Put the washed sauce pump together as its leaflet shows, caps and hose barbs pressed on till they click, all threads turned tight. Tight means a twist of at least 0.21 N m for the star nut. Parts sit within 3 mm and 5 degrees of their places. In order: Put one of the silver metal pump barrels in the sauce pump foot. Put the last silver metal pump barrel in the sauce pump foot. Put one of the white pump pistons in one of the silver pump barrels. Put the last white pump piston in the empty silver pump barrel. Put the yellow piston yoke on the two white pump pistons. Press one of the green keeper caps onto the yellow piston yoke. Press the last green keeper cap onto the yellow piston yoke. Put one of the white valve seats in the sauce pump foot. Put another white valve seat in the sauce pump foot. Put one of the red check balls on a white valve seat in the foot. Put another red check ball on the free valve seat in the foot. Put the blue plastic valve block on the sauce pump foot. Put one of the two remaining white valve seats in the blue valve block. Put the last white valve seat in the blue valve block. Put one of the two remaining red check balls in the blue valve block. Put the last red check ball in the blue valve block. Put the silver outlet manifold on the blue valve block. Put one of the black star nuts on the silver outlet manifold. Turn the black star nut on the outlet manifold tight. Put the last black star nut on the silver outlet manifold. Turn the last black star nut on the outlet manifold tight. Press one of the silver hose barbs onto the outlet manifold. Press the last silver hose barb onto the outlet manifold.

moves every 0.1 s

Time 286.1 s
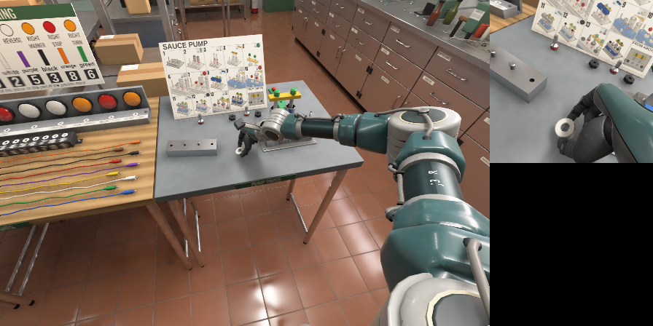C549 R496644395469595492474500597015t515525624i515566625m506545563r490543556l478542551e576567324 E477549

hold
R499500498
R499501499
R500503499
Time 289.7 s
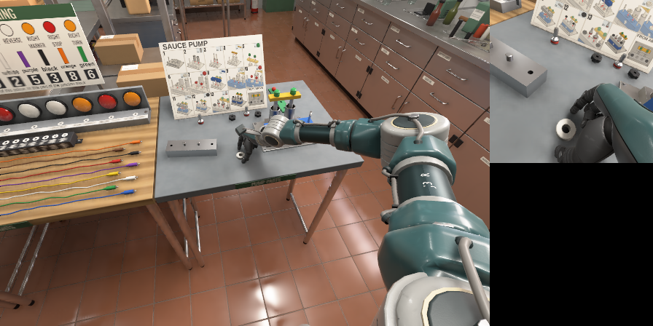C549 R496650395468594491474500597034t515514624i515582625m506544571r490540561l479539557e574570325 E477549

R500498498r500500502l500500502
R501494498t500501500r500500502
R503489499m500500501r500500502
R504485500r500500502
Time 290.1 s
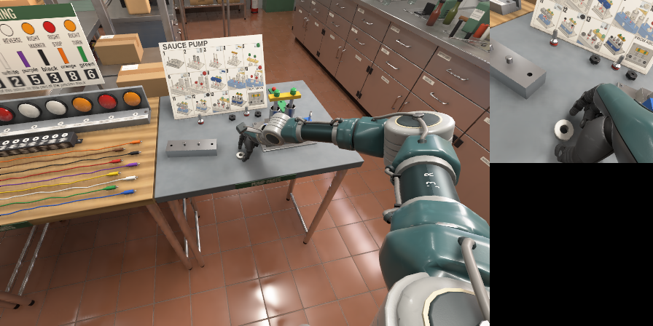C549 R497648395468594491474500597031t515515624i515579625m506543574r490541564l478539559e575569324 E477549

R505484500r500500502
R503487499
R502491499
hold
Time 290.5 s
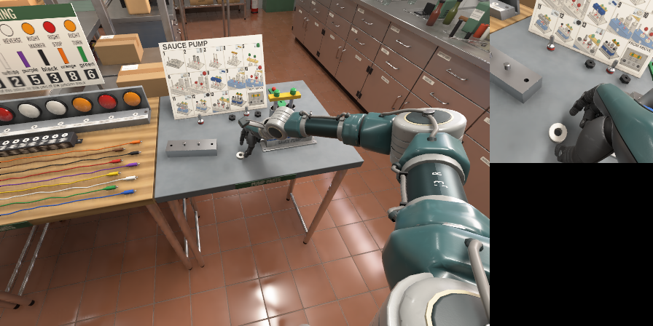C549 R498643396468594491474500597031t515515624i515579625m506543574r490541566l478539559e577567324 E477549

hold
hold
R499499498501499499500t500499500
R498498497501498497500
R497497497501497497500
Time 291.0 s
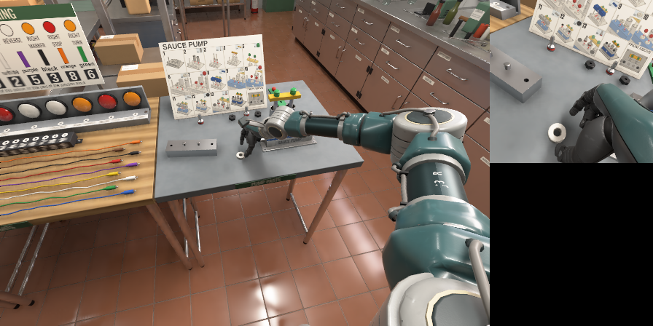C549 R498643396469595492473500596031t515515624i515579625m506543574r490541566l478539559e577566324 E477549

R498498498501498497500
R499499498
hold
hold
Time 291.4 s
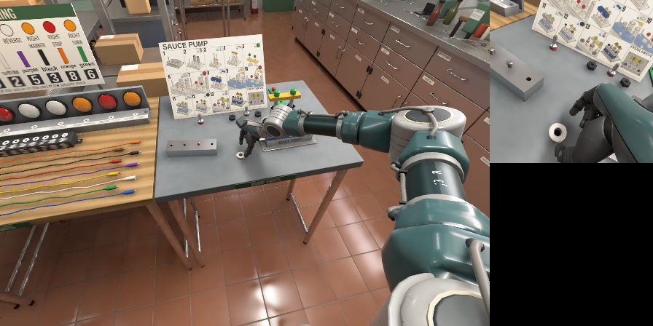C549 R498643396472596492471500596031t515515624i515579625m506543574r490541566l478539559e577566324 E477549

hold
Rt500499500i500501501
Rt500494501i500508501
Rt500484501i500517501
Rt500478499i500520499
Rt500480497i500518497
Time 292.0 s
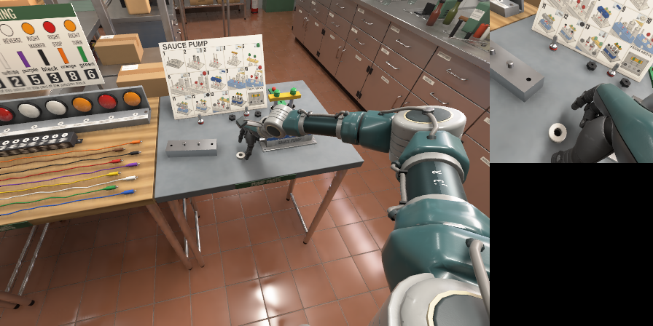C549 R498643396472596492471500596054t515500625i515596626m506543574r490541566l478539559e577566324 E477549

Rt500488498
hold
hold
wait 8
R499500498501498498500t500508501i500490502
